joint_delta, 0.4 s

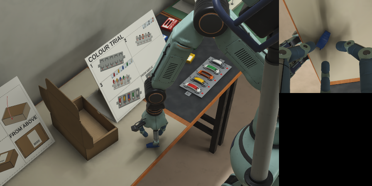R joints -31 31 124 -12 20 85, 329 205 848, 0 -1 -100, 73 -69 1, 44, tips 0 -30 147, 26 16 147, -26 15 147. Torso joints 289. Base. Camera -268 1051 2131, 43 -55 -71, -78 -62 0

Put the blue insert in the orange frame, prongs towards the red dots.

R501514500500483501501t500500500i500500500m499500500
